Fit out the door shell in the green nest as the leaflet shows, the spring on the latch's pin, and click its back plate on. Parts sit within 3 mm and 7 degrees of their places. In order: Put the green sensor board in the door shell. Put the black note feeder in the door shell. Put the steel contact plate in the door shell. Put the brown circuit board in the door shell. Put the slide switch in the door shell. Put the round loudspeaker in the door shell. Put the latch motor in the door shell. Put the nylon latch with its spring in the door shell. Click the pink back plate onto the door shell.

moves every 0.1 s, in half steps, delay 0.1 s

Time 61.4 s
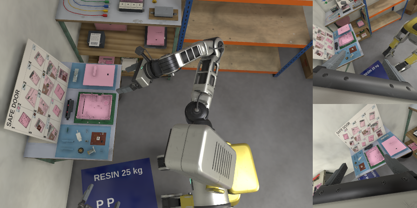C569 R466714359421561499522529593110e559714400 L454732253514563576577542451110e494735173

hold
B500500498
B500500493
B500500485
B500500478
B500500471
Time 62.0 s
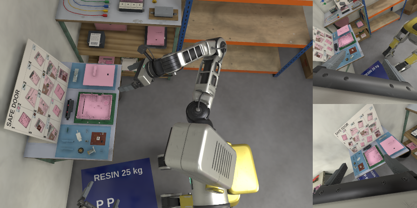C569 R469714363421561502525529592110e564714400 L453732257517563576575542448110e490735175

L500500502 B500500464
R501500502 B500500456
B500500450
B500500445
B500500440
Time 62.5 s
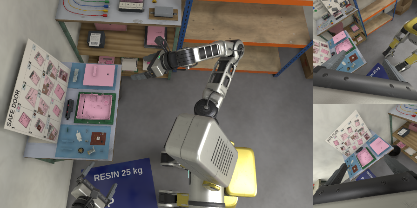C569 R486714377422561516540529587110e585714397 L452732275530563572565542436110e474735189

B500500434
R502500500 B500500429
B500500425
B500500422
L501500502 B500500420
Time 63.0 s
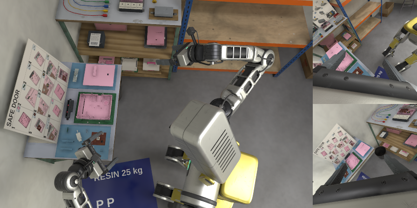C569 R516714393429561536562529573110e617714385 L456732304548563561546542421110e455735214

B500500418
B500500416
B500500415
B500500415
B500500415
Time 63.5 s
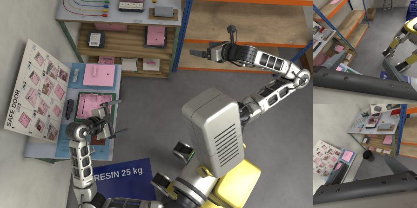C569 R554714400444561556581529550110e649714362 L470732334564563543519541411110e441735249

B500500416
B500500418
B500500421
B500500424
L498500500 B500500427
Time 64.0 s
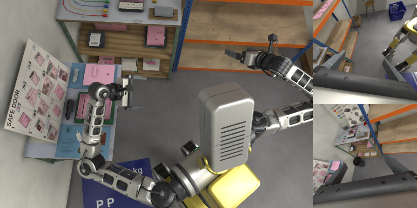C569 R592714396463561570593529523110e671714331 L492732358574563522492541409110e439735286

B500500432
B500500437
B500500442
B500500447
B500500453
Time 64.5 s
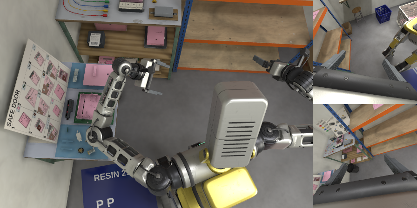C569 R619714385480561577596529502110e681714304 L513732371577563504471541414110e445735313

B500500460
R498500501 L498500500 B500500467
B500500474
B500500481
B500500488
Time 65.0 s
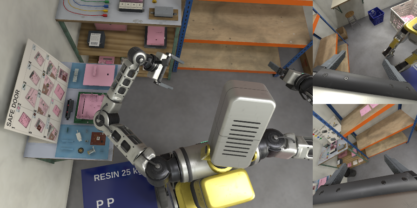C569 R631714378489561579595529491110e683714292 L524732376577563496462542417110e449735324

L498500500 B500500496
B502500505
B504500514
L500500500 B507500522
R498500501 B509500530
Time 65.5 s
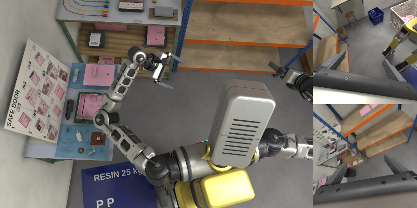C569 R628714381487561578595529493110e682714295 L521732376577563498464542417110e448735324

L498500500 B512500539
R498500501 B515501547
B517501554
R498500501 B518501561
B520501567
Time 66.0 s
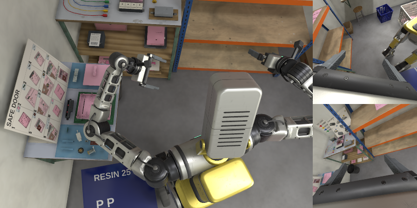C569 R605714400473561575595529510110e674714325 L500732375577563512480542411110e438735311

B522502571
R498500501 B523502575
L498500500 B524502579
B525502582
B526502583
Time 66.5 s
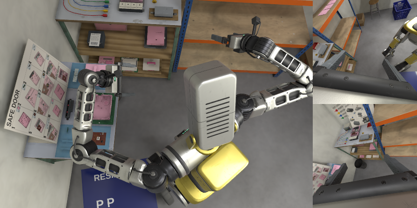C569 R568714418455561565589529534110e656714359 L473732368571563531503542409110e430735292

B526502583
B525502583
B524502581
B524501578
B523501575
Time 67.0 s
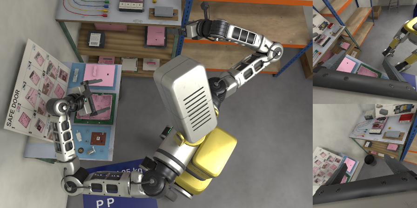C569 R514714426436561547573529562110e613714404 L441732347557563553533542415110e426735259

B522501571
B520502566
B518501560
B516501553
R502500500 B514501545
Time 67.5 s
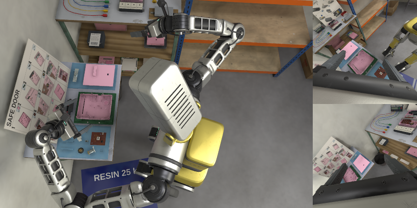C569 R476714421427561530556529577110e577714423 L423732327543563565552542425110e429735238

B511501537
L502500500 B509500530
L501500502 B506500521
R501500502 B504500512
R504500501
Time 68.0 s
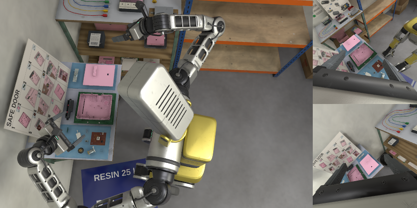C569 R460714416424561523548529582110e561714428 L418732318536563569559542431110e432735230

hold
hold
hold
hold
R483512496500498498500 L488520505497490497500
R465524491503494497500 L477542511491480494487
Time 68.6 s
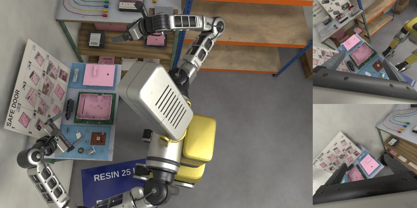C569 R461714416424561523548529583110e561714428 L417732318536563569559541431110e433735229

R446538486503490497500 L467560514487474493500
R436546484503488495500 L463568517488468491486
R427554478505486495500 L460574519488466489500
R422560472508484494500 L458576518488464489487
R422564466508484494500 L460574519488464489500
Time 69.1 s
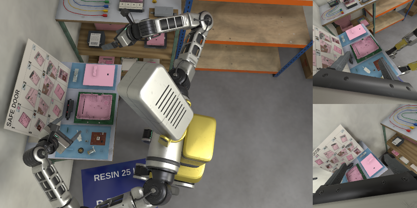C569 R444726412425564517540524588110e542717436 L408749323523568570579528446072e433740230

R425566462506484493500 L460574519489466487488
R425568461506484493500 L458574518489466487500
R426566459508484494500 L461574517489466485487
R428566457507484496500 L463574517491466485500
R428568457507484496500e421544486 L461574517493466486489
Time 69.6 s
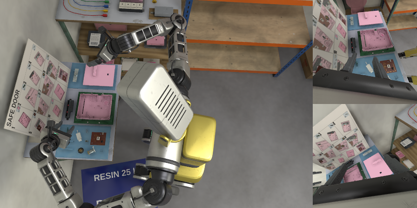C569 R424744401427568510528516595110e515732438 L397769328510573568595512472047e433746234

R428568457508482494500e424542481 L465572516493466486500
R428566457510482494500 L470570511495468486500
R431568456509484496500 L482560508499478489500
R431566456509484496500 L489546503499488496500
R432566458507484496500 L495524503
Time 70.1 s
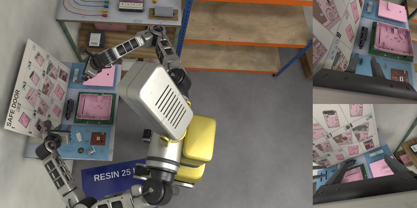C569 R405762390430571504513507599110e495743431 L390787331502575566600500497036e434751239

R436564459507484496500
R447562466507486498500 L500500500500500500500
R459556473507488498500
R475550483504492499500
R485538492
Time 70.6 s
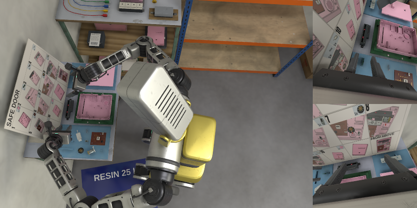C569 R391777381432573500501501600110e485750423 L390789331501575566600500498036e434752239

R494522499
hold
hold
hold
hold
L499516498500502500481
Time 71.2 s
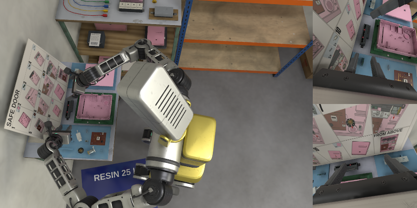C569 R389783380432573500500500600110e484752422 L390789331501575566600500498036e434752239

L497530497
L497532497
L498526500
L500514500
hold
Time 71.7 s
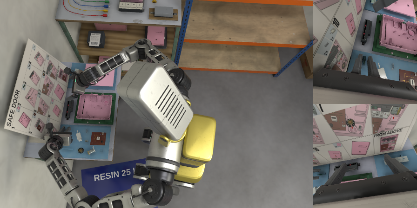C569 R389783380432573500500500600110e484752422 L389795330502575566600500497017e435754240

hold
L500500500500500500483
hold
hold
hold
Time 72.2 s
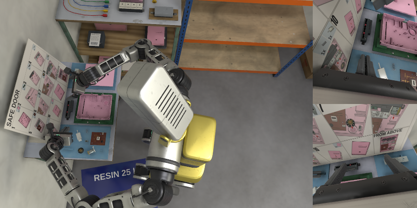C569 R389783380432573500500500600110e484752422 L389796331502575566600500497003e435754240

hold
hold
L500478500
L507458506
L525448525
L546454545
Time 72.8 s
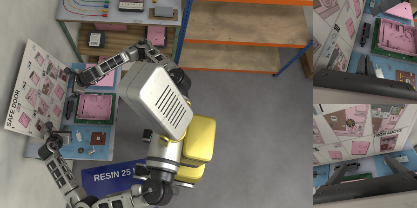C569 R389783380432573500500500600110e484752422 L391789333501575566600500498003e434752239

L563472561
L569492569
L566508566
L556518555
L540526537
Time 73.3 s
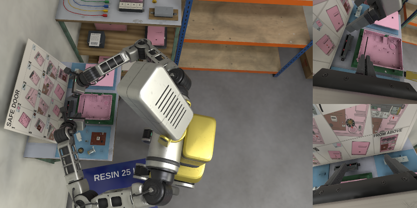C569 R389783380432573500500500600110e484752422 L408787349501575566600500497003e433752246

L523530522
L508520508
L501508502
hold
hold
L500500500502500500500
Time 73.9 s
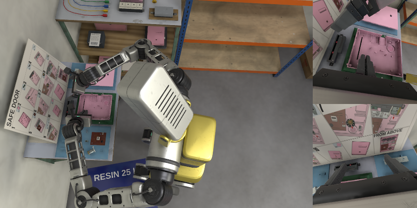C569 R389783380432573500500500600110e484752422 L411791352502575566600500497003e434755248

L500502500
L500506500502500499500
L500510500
L500510500
L500510500
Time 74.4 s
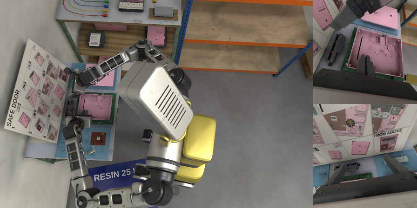C569 R389783380432573500500500600110e484752422 L411793352502574567600500497003e435756248

L500506500
hold
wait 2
L502500499
hold
L502500500500500500510
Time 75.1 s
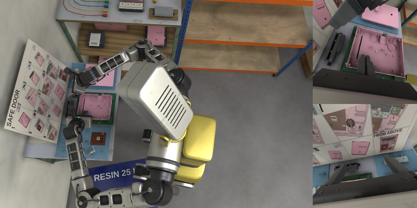C569 R389783380432573500500500600110e484752422 L411793352502574567600500497003e435756247

L500500500500500500508
hold
L500500500
L500498500
L500482500
R499500496 L503464495
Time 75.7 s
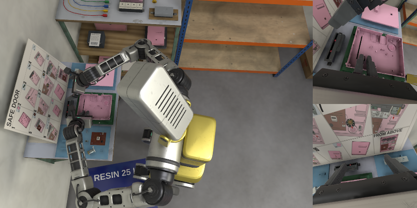C569 R389783380432573500500500600110e484752422 L411793352502574567600500497011e435756247

R497502481 L512454478498500501500
R493506463 L520456460496500501508
R489508444 L532470440492500500500
R489512431 L541484426492500500507
R489514429 L545494421492502500500
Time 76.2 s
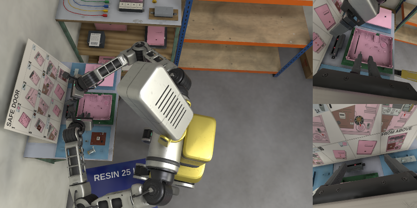C569 R388784373432573500500500600110e480754418 L415783344501576564600500498019e434751239

R491518438 L544500422492502498508
R493522453 L538502433492500498500
R496522468 L533504442494500499500
R498514485 L526502455
L519500466498502500500
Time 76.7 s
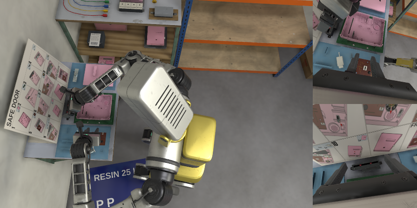C569 R385789358432573500500500600110e473759408 L427783323502581559600500498034e441749220

L511500482
R500500500
hold
hold
R502516500e501498502
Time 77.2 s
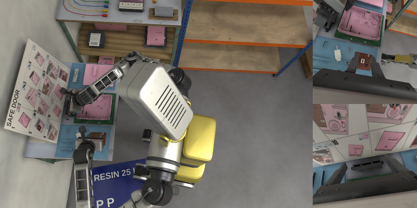C569 R385789357432573500500500600110e473759408 L429783320502581559600500497034e442749218

R504532501
R502534500
R502528499
R500516500
hold
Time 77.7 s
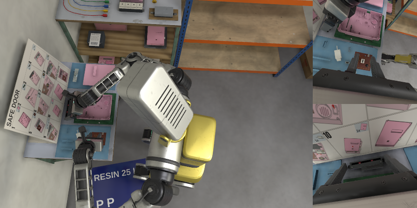C569 R386796357432573500500500600110e475760408 L429783320502581559600500497034e442748218

R500500500
R500500498500500500460
R500500500500500500460
R500500500500500500460
R500500500500500500490
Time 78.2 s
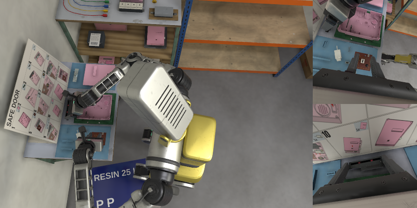C569 R386797357432573500500500600097e475761408 L429783320502581559600500497034e442748218

R500500500500500500490
R500500500500500500490
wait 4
R502482500
R504464501
R516450504500502500500
R530450505
R551462509500502500500
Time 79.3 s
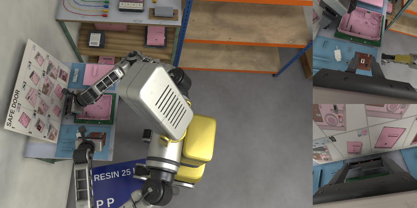C569 R388789358432573500501500600097e475758410 L429783320502581559600500497034e442748218

R565480510500504500500
R565498510
R556510508
R540520506
R524526504
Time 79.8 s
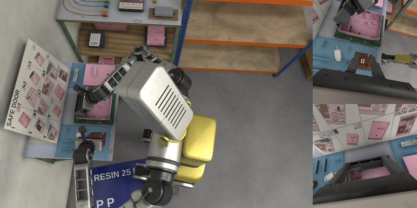C569 R404786360432573502503500600097e483759417 L429783320502581559600500497034e442748218

R510518501
hold
hold
R504502501
R508502502502500500500
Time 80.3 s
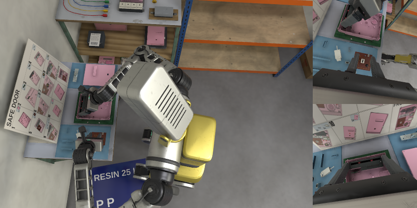C569 R406789361432573502503500600097e485759418 L429783320502581559600500497034e442748218

hold
hold
hold
R498502500
R496504501498500500500
R498508500
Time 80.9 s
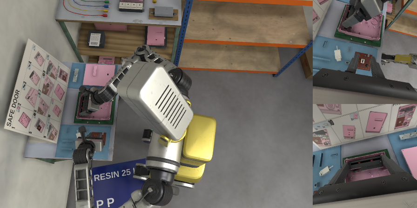C569 R406790361432573502503500600097e485760418 L429783320502581559600500497034e442748218

R500510500
R500512500
R500512500
R500512500
R500510500
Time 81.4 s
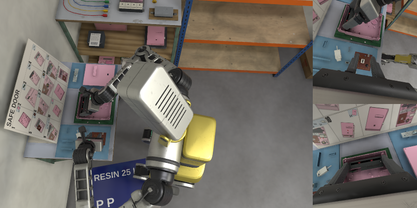C569 R406793361432573502503500600097e486761418 L429783320502581559600500497034e442748218

R500506500
hold
hold
R500502500500500500510
R500502500500500500505
hold
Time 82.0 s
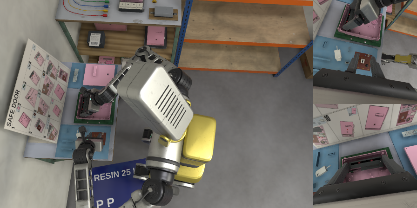C569 R406794361432573502503500600102e486761417 L429783320502581559600500497034e442748218

hold
R500490502
R499474506
R490464522500498500500
R480466545500494500500
R473478565500490498483
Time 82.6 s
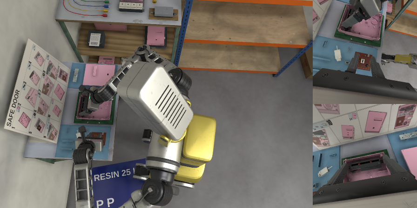C569 R405788364432573501501500600102e487757421 L429783320502581559600500497034e442748218

R469490581500486498500e531458541
R465496588500484500468
R465498590500484500500
R468500587500486498483
R468500585500486498500
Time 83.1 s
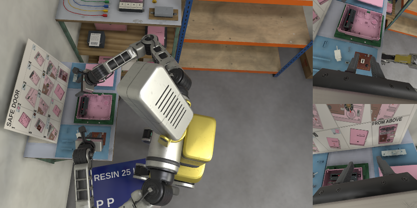C569 R396786386433574492488500599053e494748429 L429783320502581559600500497034e442749218

R470500577500488500483
R475502568500490500500
R478504554500492500500
R483508541
R490508524500498500500
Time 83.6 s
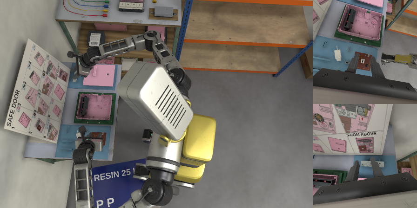C569 R389787404435574486479500598034e495746430 L429783320502581559600500497034e442749218

R495504511
hold
hold
hold
R500518498500502500491
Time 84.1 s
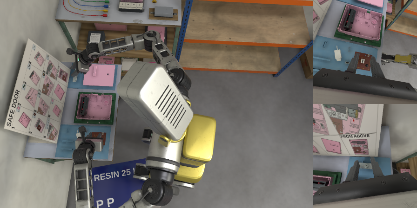C569 R388787406435574485479500598034e495746430 L429783320502581559600500497034e442749218

R500534498500504500500
R502536499
R500526500
R500516500
hold
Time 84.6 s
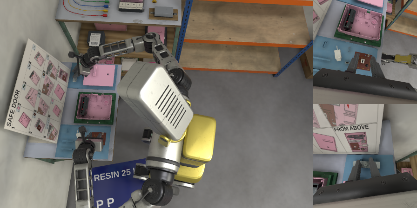C569 R388795406434574486480500598025e495749429 L429783320502581559600500497034e442749218

hold
R500500500500500500475
hold
hold
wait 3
R503478495
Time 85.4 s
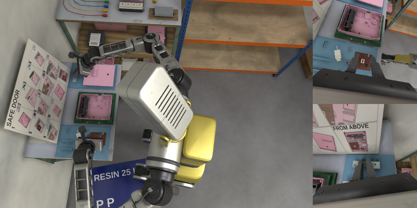C569 R388795406434574487480500598011e495749429 L429783320502581559600500497034e442749218

R508458485
R520454462
R533468434
R542482414500498500500
R547494405
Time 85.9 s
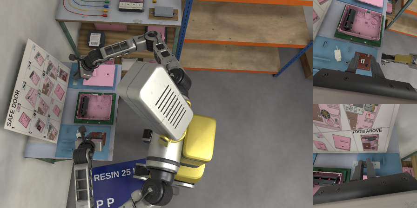C569 R395786393434574486480500598011e497747430 L429783320502581559600500497034e442749218

R548500401500498500500e495508495
R548502401
R547500403500498500500
R547504405
R542506414500498498500
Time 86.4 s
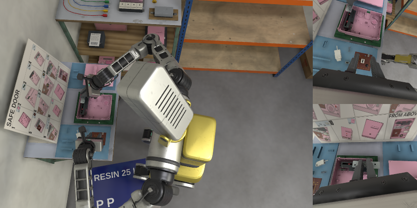C569 R408786367434574486479500598011e493752427 L429783320502581559600500497034e442748218

R535512428
R525520449500498500500
R517526467
R508518485
hold
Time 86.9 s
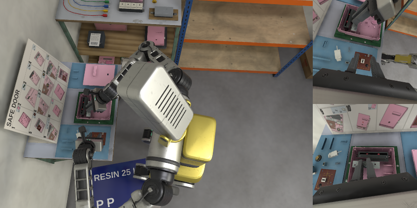C569 R414791355435574485478500597011e490758422 L429783320502581559600500497034e442748218

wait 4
R500500502
hold
hold
hold
R498502500
hold
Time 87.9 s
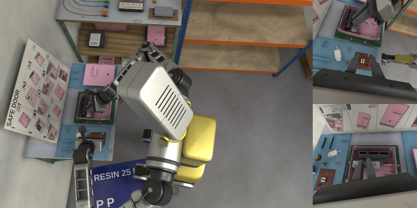C569 R414791355435574485478500597011e490758422 L429783320502581559600500497034e442748218

R499508498
R500512498
R500514500
R500512500
R500508500
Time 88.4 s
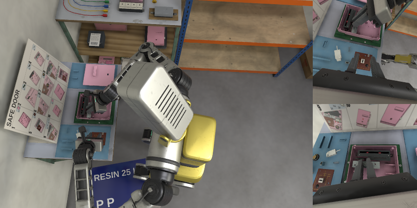C569 R413793355435574485478500597011e491759422 L429783320502581559600500497034e442748218

hold
hold
R500502500500500500510
R500502500500500500506
hold
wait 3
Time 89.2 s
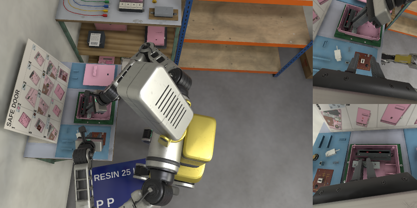C569 R413794355434574485478500597017e491759422 L429783320502581559600500497034e442748218

R500490502 L500508500
R499470504 L500522500
R494452517500494498500 L500532500
R486450540501482494500 L500532500
R478460564501474494508e521440538 L500524500
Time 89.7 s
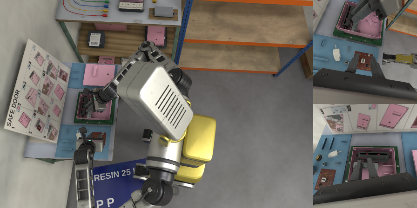C569 R413787357436575483474500597017e491753425 L429788320502581559600500497034e443751218

R471480581502472492500e529444538
R469492591502470492508
R468498595501470494500
R472500588503472495508 L500500500
R475500576503474495500
